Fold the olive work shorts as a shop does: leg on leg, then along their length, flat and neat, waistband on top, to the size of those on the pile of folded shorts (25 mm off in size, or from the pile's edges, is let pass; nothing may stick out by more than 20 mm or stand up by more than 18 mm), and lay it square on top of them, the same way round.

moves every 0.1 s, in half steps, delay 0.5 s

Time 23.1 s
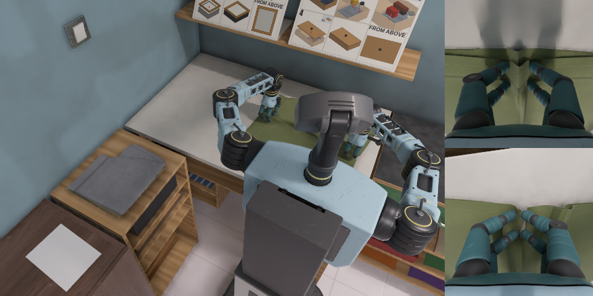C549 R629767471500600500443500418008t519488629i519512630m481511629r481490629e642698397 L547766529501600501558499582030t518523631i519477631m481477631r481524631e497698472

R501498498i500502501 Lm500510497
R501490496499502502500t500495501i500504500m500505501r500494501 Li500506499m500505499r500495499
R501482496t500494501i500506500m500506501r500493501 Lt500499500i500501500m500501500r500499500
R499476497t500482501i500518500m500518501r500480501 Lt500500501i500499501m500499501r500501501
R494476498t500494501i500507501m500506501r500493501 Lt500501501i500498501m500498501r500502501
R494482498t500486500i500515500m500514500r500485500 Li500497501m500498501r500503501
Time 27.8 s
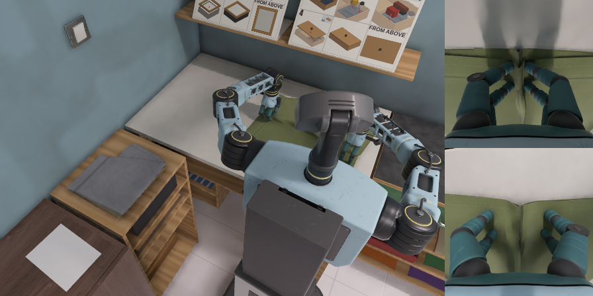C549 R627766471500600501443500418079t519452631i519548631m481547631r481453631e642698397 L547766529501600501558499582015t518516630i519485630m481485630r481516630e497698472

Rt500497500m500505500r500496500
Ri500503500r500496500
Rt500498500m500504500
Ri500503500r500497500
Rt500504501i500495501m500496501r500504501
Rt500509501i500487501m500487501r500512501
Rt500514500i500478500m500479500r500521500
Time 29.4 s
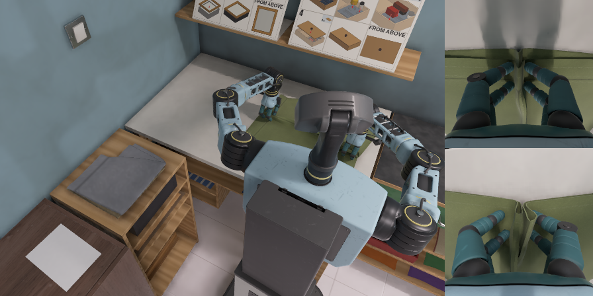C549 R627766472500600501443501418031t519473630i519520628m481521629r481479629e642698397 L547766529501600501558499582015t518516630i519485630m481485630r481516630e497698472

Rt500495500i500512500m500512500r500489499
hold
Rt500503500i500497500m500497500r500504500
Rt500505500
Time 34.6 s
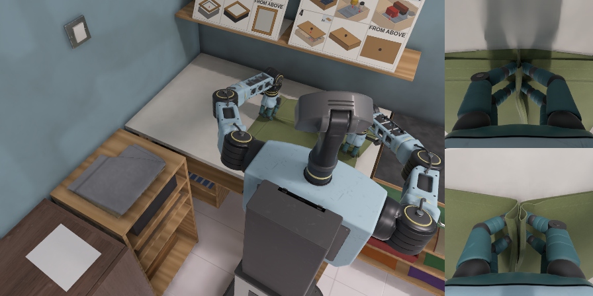C549 R627766472500600501443501418000t519491629i519508628m481509628r481492628e642698397 L547766529501600500558499582002t519509629i519491629m481492629r481508629e497698472

R498466499t500517491 L498456499503500499500
R500466500503500499500 L498456499
R502466501 L498454499503500499500
R502466501501500498500 L499454497
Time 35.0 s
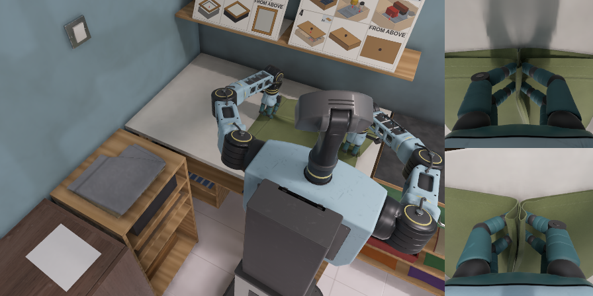C549 R627764472501600501443501418000t519491629i519508628m481509628r481492628e643697397 L547762529501600501558498582002t519509629i519491629m481492629r481508629e495697472

R500466500501500498500 L499454497503500499500
R500466500503500499500 L499454497
R500464500503500499500 L496456499503498499500
R502466501503500499500 L498454499
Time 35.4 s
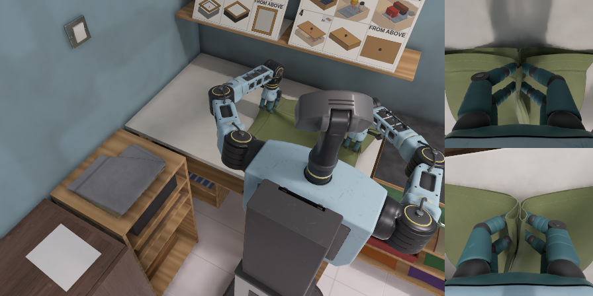C549 R627758473501600502443503418000t519491629i519508628m481509629r481492629e644695397 L547755529502600502558497582002t519509629i519491629m481492629r481509629e493694472

R502466501 L498456499503500499500
R502466501503500497500 L498456499
R500468500 L499458497503500499500
R501472498 L499462497
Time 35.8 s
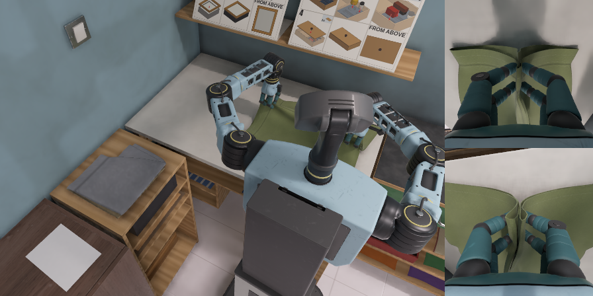C549 R627752473502600503443504418000t519491629i519508628m481509629r481492629e644692397 L547747530503600504558495582002t519509629i519491629m481492629r481509629e492691472

R501478498 L499470497
R501482498 L499478497
hold
L501492498
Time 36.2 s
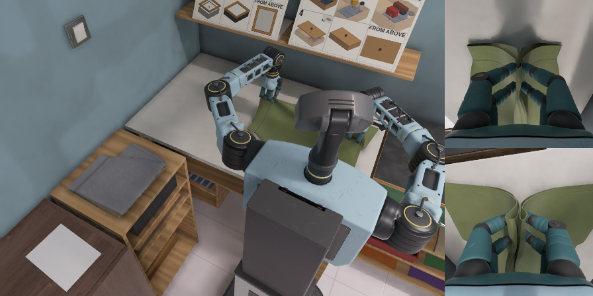C549 R627746474504600505443506418000t519491629i519508628m481509629r481492629e645689397 L546739530503600505557494582002t519509629i519491629m481492629r481509629e491689472

hold
hold
hold
L499498496
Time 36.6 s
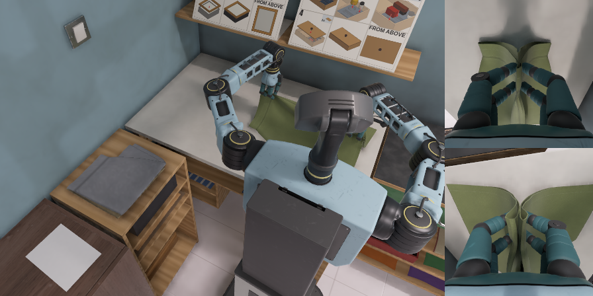C549 R627743475504600505443506418000t519491629i519508628m481509629r481492629e645688397 L546735530504600505557494582002t519509629i519491629m481492629r481509629e491688472

hold
R501498496
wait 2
R501494496503500499500 L501492498501500498500
R501488498 L500488500
R499482502503500499500 L497480503503500499500
R497478503503500497500 L497476503505500497500
R498472506503500497500 L496468507
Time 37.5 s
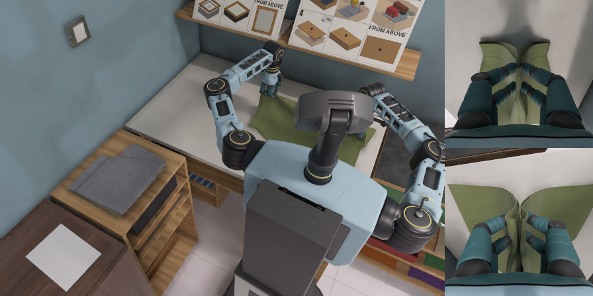C549 R627743475504600505443506418000t519491629i519508628m481509629r481492629e645688397 L546735530503600505557494582002t519509629i519491629m481492629r481509629e491688472

R497466508505500497500e493476508 L496462507505500497500
R497462509505500497500e489476507 L497458509505500497500
R497460509506500496500 L497456509506500496500
R497458509506500496500 L496454511506498496500
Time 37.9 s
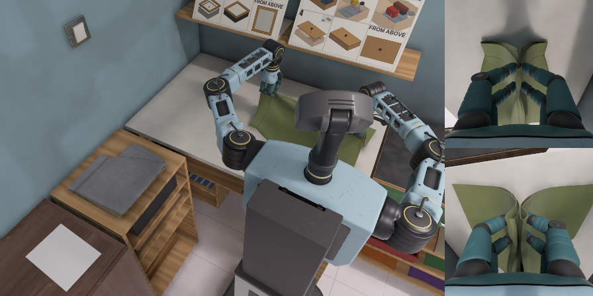C549 R627741475505600506443508418000t519491629i519508628m481509629r481492629e645687397 L546733531505600507557492582002t519509629i519491629m481492629r481509629e491687472

R497456509506500496500 L494452511506498496500
R497456509508500496500 L496452511508500496500
R497458509508500496500 L497454509508500496500
R496458511508500496500 L496454511508500496500
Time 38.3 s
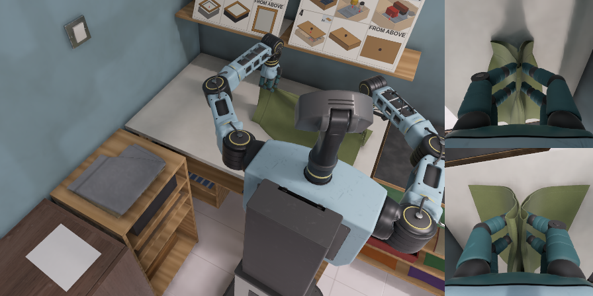C549 R626735478507599509443511419000t519491629i519508628m481509629r481492629e643683398 L545726533507599509557489581002t519510629i519491629m481492629r481509629e490685472

R496458511506500496500 L494452511506500496500
R496458511506498496500 L494452511506500496500
R499456510506500496500 L496452511506500496500
R497456509506500496500 L497454509508500496500
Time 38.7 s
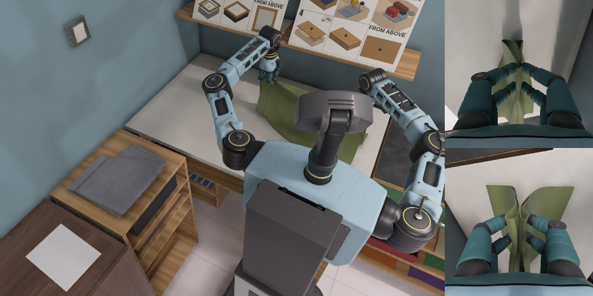C549 R626726480510599514444517419000t519491629i519508628m481509629r481492629e642680399 L544717536509599514556483581002t519510629i519491629m481492629r481509629e491682472

R497458509506500496500 L497452509508500496500
R497458509508500496500 L495454509508498496500
R497458509508500494500 L494452511506498496500
R497458509 L496454511506500496500
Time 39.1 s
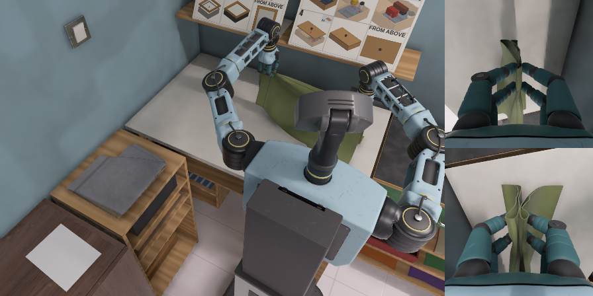C549 R625720483512598516444520419000t519491629i519508628m481509629r481492629e639676400 L544710539512598516556480581002t519510629i519492629m481492629r481509629e491679472

R497458509506500496500 L496452511508500496500
R497460509506500496500 L497456509508500496500
R497460508506500496500 L496458507
R498466506506498496500 L496462505505500497500
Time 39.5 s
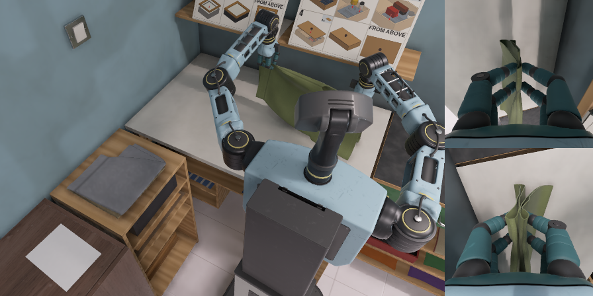C549 R624713485514597520445525420000t519491629i519508628m481509629r481492629e637673401 L543702541514597520555475580002t519510629i519492629m481492629r481509629e493676472

R499472504 L496468505505498497500t500482491
R499478504505500497500 L499474504
R499482502 L499482502503500499500
L500488500503500499500
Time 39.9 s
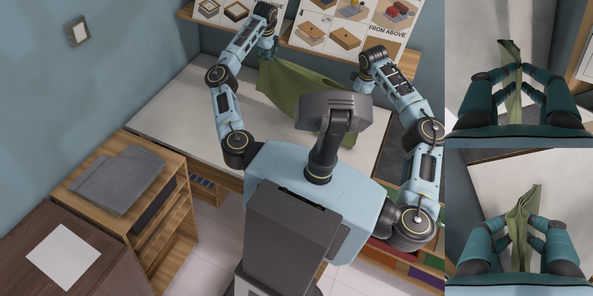C549 R624706488516596523445528421000t519491629i519508628m481509629r481492629e633670402 L542695544516596523554471579002t519510629i519492629m481492629r481509629e495673472

R501494496 L499492497
hold
hold
hold
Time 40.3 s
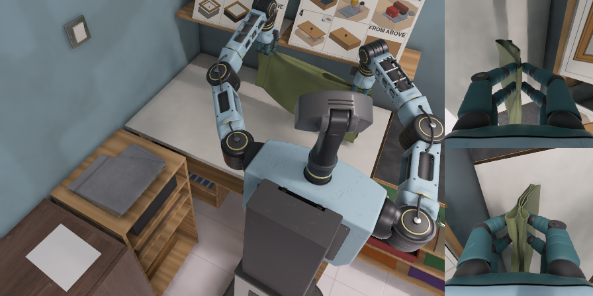C549 R623701490518595525446531422000t519491629i519508628m481509629r481492629e631668403 L542690545517595525553469579002t519510629i519492629m481492629r481509629e496671472

R499504496 L499504496
R499512496 L498510493
R497520495 L496518492
R494526492e509510497 L493522489
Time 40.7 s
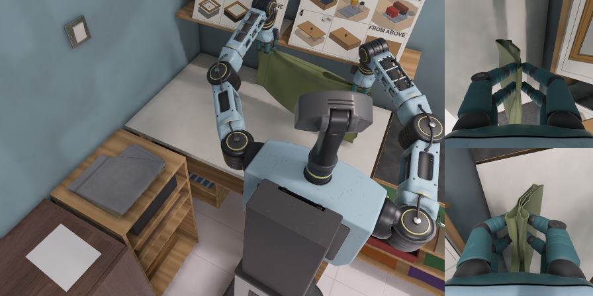C549 R623701490518595526446531422000t519491629i519508628m481509629r481492629e631668403 L542690546518595526553469579002t519510629i519492629m481492629r481509629e496670472

R492526487e515508494 L490526486499502502500
R491524482 L487524481
R487520475 L484520473
R482516466 L480516466m500526484
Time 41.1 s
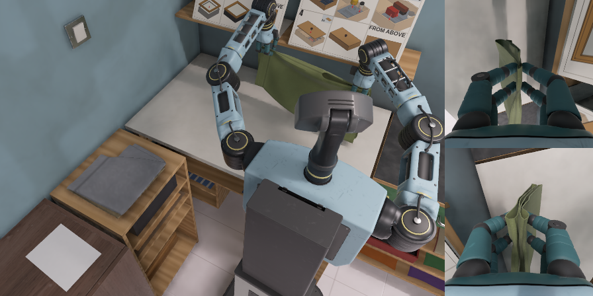C549 R623703490518595526446531422000t519491629i519508628m481509629r481492629e631669403 L541692545518595526553469579002t519510629i519492629m481492629r481509629e495672472

R478514459 L475512460
R475512456 L475510456
R475514456 L474510458
R476514458 L475514460
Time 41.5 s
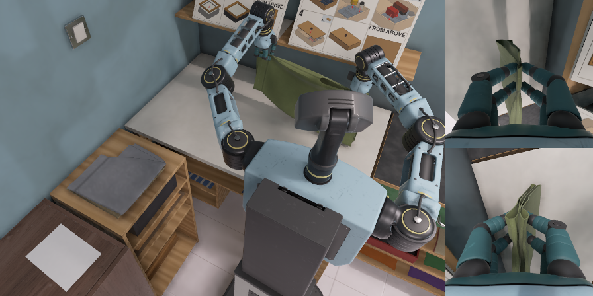C549 R622708488518595526446532422000t519491629i519508628m481509629r481492629e635670401 L539696543517595526554469578002t519510629i519492629m481492629r481509629e489675471

R479518461 L477516463
R480518464 L479518463
R480520464 L480518464
R480522466 L480520464
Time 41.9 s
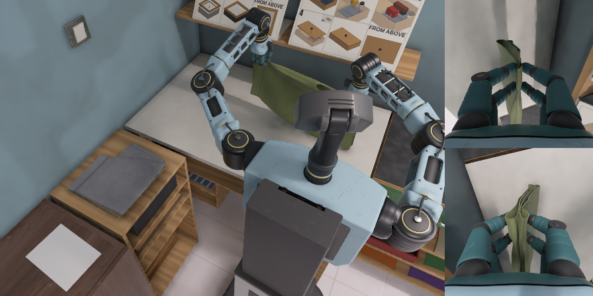C549 R617710481518595526446532422000t519491629i519508628m481509629r481492629e641671399 L535699536517595526554469578002t519510629i519492629m481492629r481509629e480678468

R480522466e511502491 L480520466
R482524466e511502491 L480522466
R483522469e508504494 L480520470
R486518472e508510496 L484518473
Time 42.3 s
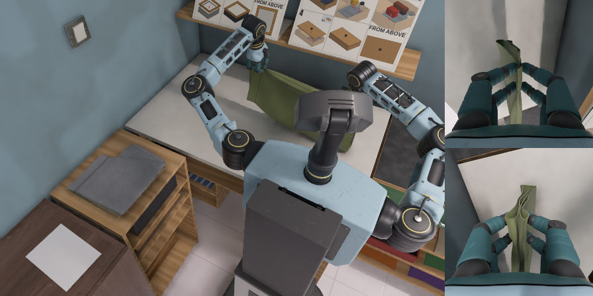C549 R613714475518595526446532422000t519491629i519508628m481509629r481492629e645673397 L531703530517595526554469578002t519510629i519492629m481492629r481509629e473680465

R488514479 L488514479
R492510485 L491510484
R497506491
R500502494
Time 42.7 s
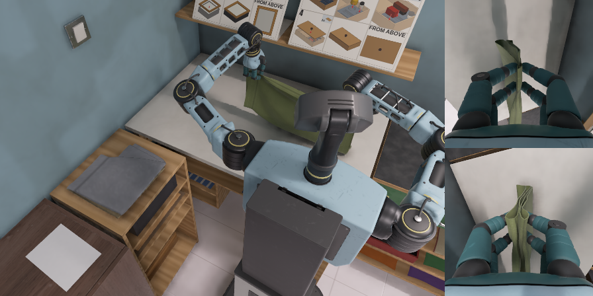C549 R610718470518595526446532422000t519491629i519508628m481509629r481492629e647674395 L528707525517595526554469578002t519510629i519492629m481492629r481509629e466682461

hold
hold
hold
R499502491 L497502491
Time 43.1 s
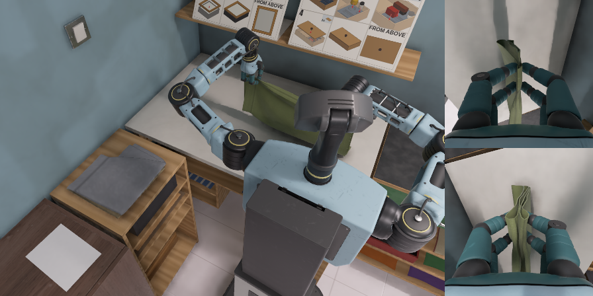C549 R608720467518595526446531422000t519491629i519508628m481509629r481492629e648675394 L526709522517595526554469578002t519510629i519492629m481492629r481509629e463682459

R494510485 L492508485
R488518479 L487518477
R486526474 L483526469
R482532466501498498500 L480532464
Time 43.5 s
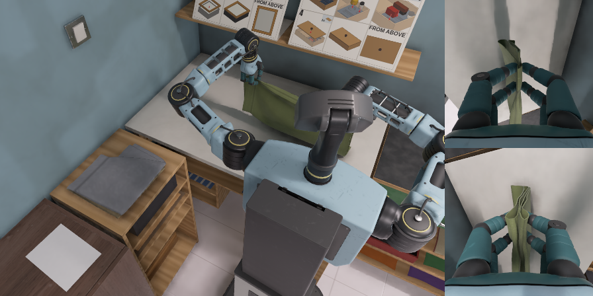C549 R608721467518595526446531422000t519491629i519508628m481509629r481492629e648675394 L526709522517595525554469578002t519510629i519492629m481492629r481509629e463682459

R479536463 L477536461
R479538461 L476538458
R479538461 L474540458498498499500
R477540461500500500500 L474540458
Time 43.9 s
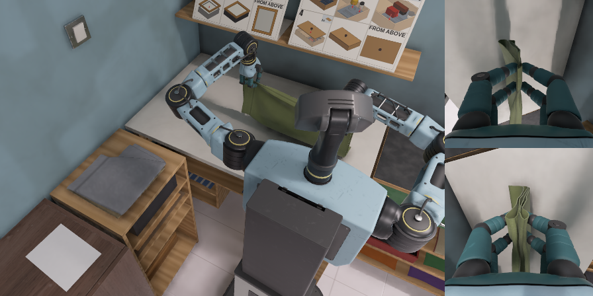C549 R606724464518595526446532422000t519491629i519508628m481509629r481492629e649677394 L524713519517595526554469578002t519510629i519492629m481492629r481509629e460682456

R477540463 L474540458
R477538463502500501500 L474540458
R477538463 L474540458
R477538461503500499500 L476538458497500501500
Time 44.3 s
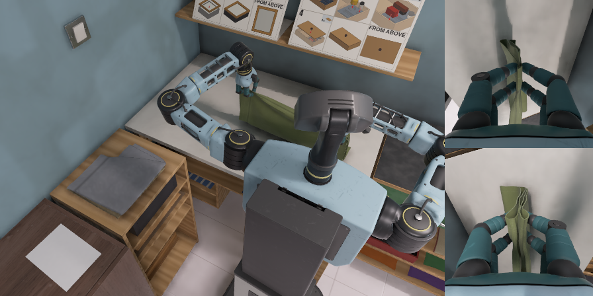C549 R603730458518595527447532422000t519491629i519508628m481509629r481492629e650680393 L520720512517595526554469578002t519510629i519492629m481492629r481509629e454683449

R479538463 L475538460e479502468
R480538464 L477538463
R481534468e494510504 L478534465
R486526474 L483526469
